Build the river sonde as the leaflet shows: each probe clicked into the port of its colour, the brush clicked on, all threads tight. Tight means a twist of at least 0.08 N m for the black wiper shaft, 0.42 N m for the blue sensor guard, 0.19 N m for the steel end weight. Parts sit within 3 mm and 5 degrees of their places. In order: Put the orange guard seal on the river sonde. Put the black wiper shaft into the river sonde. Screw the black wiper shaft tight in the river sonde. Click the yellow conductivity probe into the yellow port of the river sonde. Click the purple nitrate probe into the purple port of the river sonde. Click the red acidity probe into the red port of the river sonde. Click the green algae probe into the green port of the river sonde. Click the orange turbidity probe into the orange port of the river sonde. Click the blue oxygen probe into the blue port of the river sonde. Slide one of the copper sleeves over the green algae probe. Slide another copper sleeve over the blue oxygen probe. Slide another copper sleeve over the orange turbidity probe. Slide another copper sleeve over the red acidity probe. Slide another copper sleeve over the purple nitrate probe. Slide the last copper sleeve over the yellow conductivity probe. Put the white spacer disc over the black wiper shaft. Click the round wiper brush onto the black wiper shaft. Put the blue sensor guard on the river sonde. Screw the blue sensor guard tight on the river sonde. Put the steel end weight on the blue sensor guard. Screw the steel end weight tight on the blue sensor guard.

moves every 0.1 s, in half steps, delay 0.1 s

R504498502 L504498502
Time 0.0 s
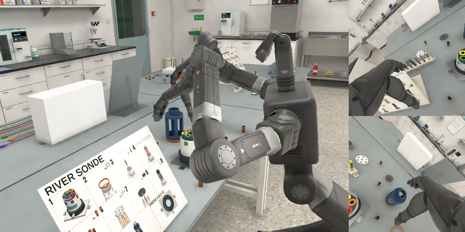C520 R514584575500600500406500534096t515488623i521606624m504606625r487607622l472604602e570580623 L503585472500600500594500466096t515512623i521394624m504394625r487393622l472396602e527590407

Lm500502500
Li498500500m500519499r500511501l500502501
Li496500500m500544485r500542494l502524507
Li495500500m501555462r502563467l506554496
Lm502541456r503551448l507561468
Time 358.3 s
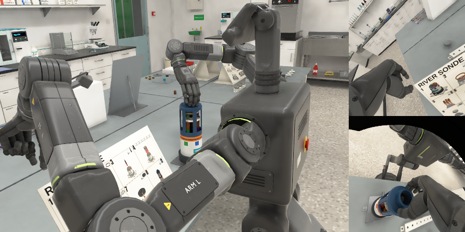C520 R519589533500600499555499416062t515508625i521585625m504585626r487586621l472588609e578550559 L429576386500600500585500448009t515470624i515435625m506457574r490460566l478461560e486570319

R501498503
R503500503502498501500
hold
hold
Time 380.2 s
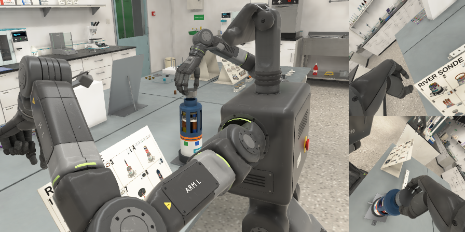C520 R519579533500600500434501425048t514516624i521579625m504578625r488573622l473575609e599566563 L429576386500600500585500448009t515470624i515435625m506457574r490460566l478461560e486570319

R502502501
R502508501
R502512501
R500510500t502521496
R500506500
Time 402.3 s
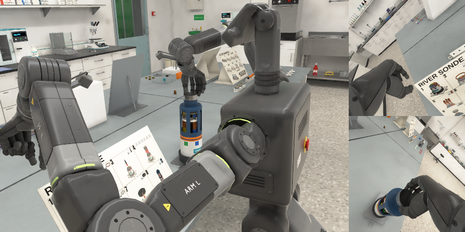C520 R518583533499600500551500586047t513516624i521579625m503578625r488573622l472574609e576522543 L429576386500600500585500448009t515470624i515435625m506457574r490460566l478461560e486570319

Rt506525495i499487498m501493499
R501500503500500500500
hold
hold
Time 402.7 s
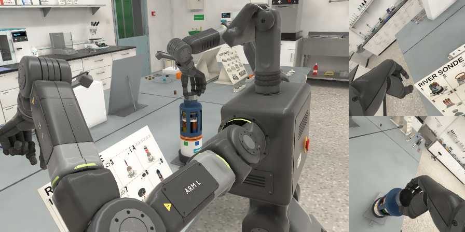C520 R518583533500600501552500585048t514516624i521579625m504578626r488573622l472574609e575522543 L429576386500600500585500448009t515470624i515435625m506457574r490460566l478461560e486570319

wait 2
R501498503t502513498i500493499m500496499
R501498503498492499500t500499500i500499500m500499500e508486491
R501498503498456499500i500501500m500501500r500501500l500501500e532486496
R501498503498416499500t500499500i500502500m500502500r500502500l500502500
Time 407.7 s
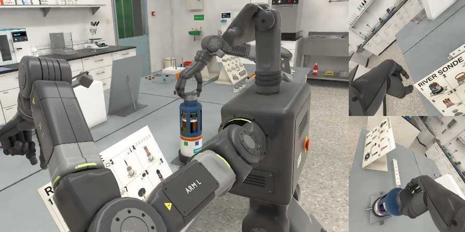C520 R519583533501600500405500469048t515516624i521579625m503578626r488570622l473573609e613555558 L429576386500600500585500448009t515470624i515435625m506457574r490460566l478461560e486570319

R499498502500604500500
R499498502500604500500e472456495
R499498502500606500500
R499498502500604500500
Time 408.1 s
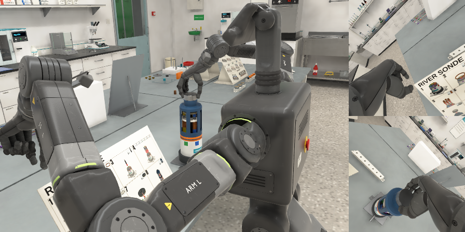C520 R519583533500600500409500541048t516516624i521579625m503578626r488570622l473573609e613549557 L429576386500600500585500448009t515470624i515435625m506457574r490460566l478461560e486570319

R499498502500582500500t501528493
R499498502500558500500
R500498504500542500500
R503500503500500500500
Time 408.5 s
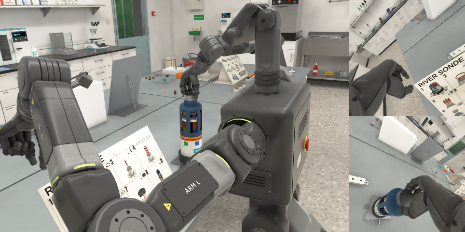C520 R518583533500600500442500582048t513515624i521578625m504578626r488570622l473573609e602538555 L429576386500600500585500448009t515470624i515435625m506457574r490460566l478461560e486570319

hold
hold
hold
hold
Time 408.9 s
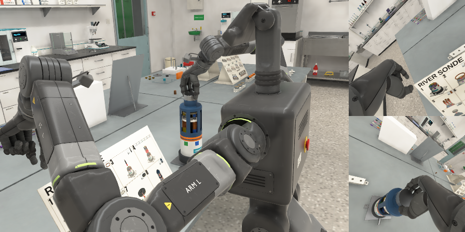C520 R518584533500600500439500580048t515515624i521578625m503578626r488570622l473573609e602538555 L429576386500600500585500448009t515470624i515435625m506457574r490460566l478461560e486570319

hold
R502500501500504500500
R502498501500508500500
hold
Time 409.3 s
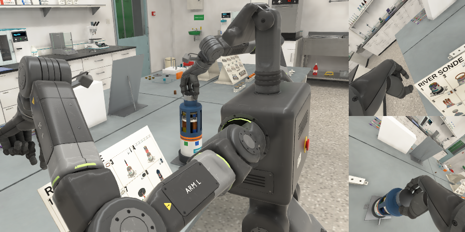C520 R518584533500600500441500581048t514515624i521578625m503578626r488570622l473573609e601538555 L429576386500600500585500448009t515470624i515435625m506457574r490460566l478461560e486570319

hold
hold
R501500503500514500500
R501500503500530500500
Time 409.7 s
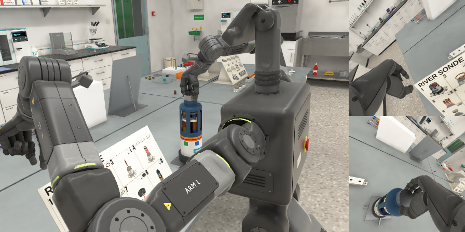C520 R518584533500600500443500582048t514515624i521578625m504578626r488570622l473573609e601537554 L429576386500600500585500448009t515470624i515435625m506457574r490460566l478461560e486570319

R501498503500538500500t505529494i499483497e469466485
R503498503500536500500
R505498504500528500500
R503500503500496500500t509529493
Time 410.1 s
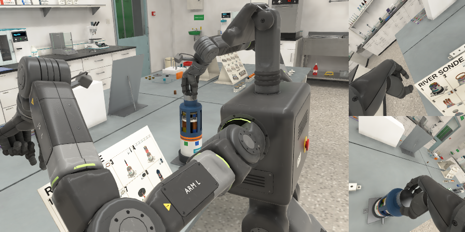C520 R518584533499600500463500593048t511515624i522577626m504578626r488571622l473573609e596532552 L429576386500600500585500448009t515470624i515435625m506457574r490460566l478461560e486570319

hold
hold
hold
hold
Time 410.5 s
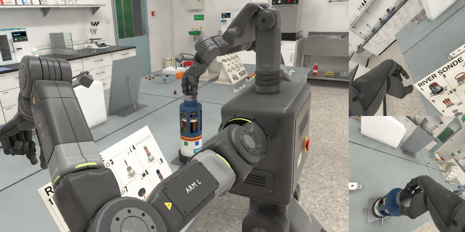C520 R518584533499600500458500591048t514515624i522578626m504578625r488571622l473573609e596533553 L429576386500600500585500448009t515470624i515435625m506457574r490460566l478461560e486570319

R501498503500506500500
R501498503500508500500
R501500503500508500500
hold
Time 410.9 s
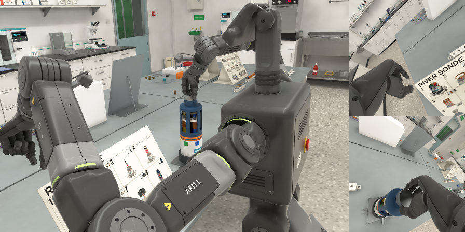C520 R518584533500600500461500592048t513515624i522578626m504578626r488571622l473573609e595532552 L429576386500600500585500448009t515470624i515435625m506457574r490460566l478461560e486570319

hold
Rt507522496i499487498m500492498
Rt502508499i499496499m500497499
Rt500499500i500501500m500501500r500501500l500501500
Rt500499500i500501500m500501500r500502500l500502500
Rt500499500i500502500m500502500r500503500l500503500
R502498501t500498500i500502500m500502500r500503500l500503500
Rt501494500i500506500m500505500r500507500l500507500
Rt502490500i499510500m500510500r500516500l500512500
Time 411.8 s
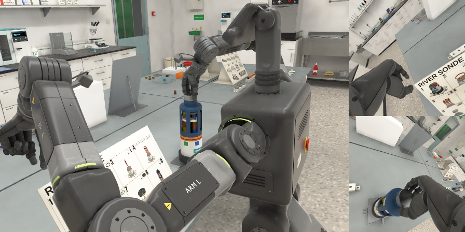C520 R518583533500600500463500593054t513512624i522581626m504581626r488574622l473577609e595532552 L429576386500600500585500448009t515470624i515435625m506457574r490460566l478461560e486570319

Rt502490500i499511500m500511500r500518500l500513499
Ri499506500m500507500r500512499
Rt501498500
Rl500502499
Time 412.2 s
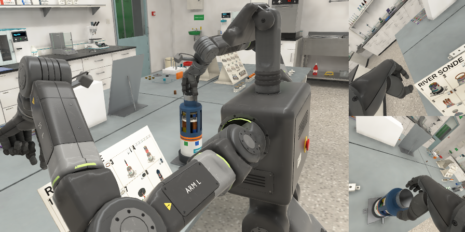C520 R518583533499600500463500593075t515501624i521592626m504592626r487592621l473591609e595532552 L429576386500600500585500448009t515470624i515435625m506457574r490460566l478461560e486570319

R499496502l500502499
R499478502l500501500
R501456503
R506442507500496500500
R514442517500492500500l500501500e530498495
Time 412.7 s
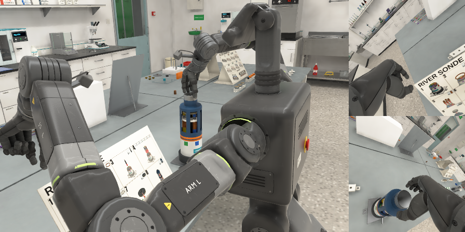C520 R518579533499600500463500593075t515502624i521592626m504592626r487592621l472593608e595531551 L429576386500600500585500448009t515470624i515435625m506457574r490460566l478461560e486570319

R529464539500480500500e559530510
R544490560500470500500
R554506573498462499500e586604532
R557508576500460500500e583614524
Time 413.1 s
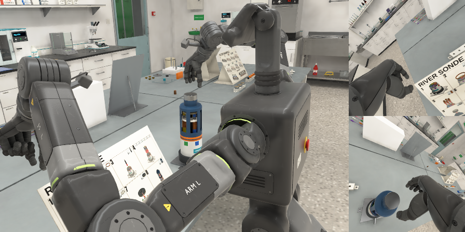C520 R523572540500600500451500587075t515502624i521592626m504592626r487592621l473592608e606537553 L429576386500600500585500448009t515470624i515435625m506457574r490460566l478461560e486570319

R558510579500460500500e580614512
R557510576500460500500e567604500
R557510576500460500500
R556510574503460499500
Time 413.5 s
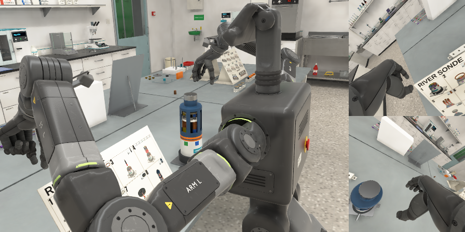C520 R535573555499600499428500570075t515502624i521592626m504592626r487592621l473592608e622560556 L429575386500600500585500448009t515470624i515435625m506457574r490460566l478461560e486570319

R553510570503462499500
R547510563501466498500
R531506546500474500500
R518502525500484500500
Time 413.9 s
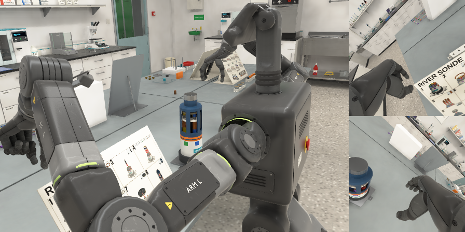C520 R547576571500600499411500546075t515502624i521592626m504592626r487592621l473592608e632574553 L429575386500600500585500448009t515470624i515435625m506457574r490460566l478461560e486570319

R506500511
hold
hold
hold
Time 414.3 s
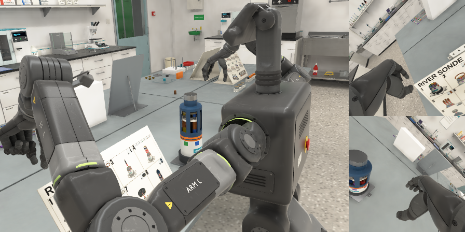C520 R549576573500600499409500542075t515502624i521592626m504592626r487592621l473592608e632574553 L429575386500600500585500448009t515470624i515435625m506457574r490460566l478461560e486570319

hold
hold
R496498500
hold
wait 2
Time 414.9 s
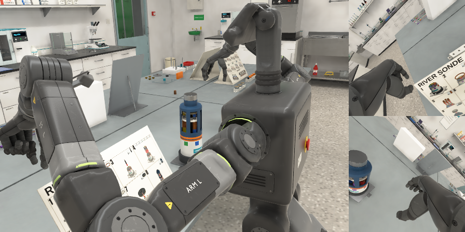C520 R548576573500600499409500542075t515502624i521592626m504592626r487592621l473592608e632574553 L429575386500600500585500448009t515470624i515435625m506457574r490460566l478461560e486570319

hold
hold
hold
hold
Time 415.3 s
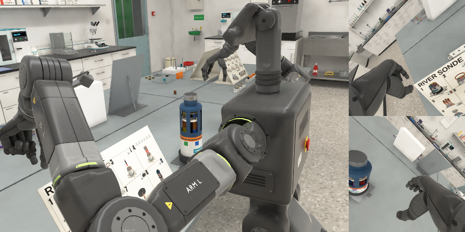C520 R548576573500600499409500542075t515502624i521592626m504592626r487592621l473592608e632574553 L429575386500600500585500448009t515470624i515435625m506457574r490460566l478461560e486570319

hold
hold
hold
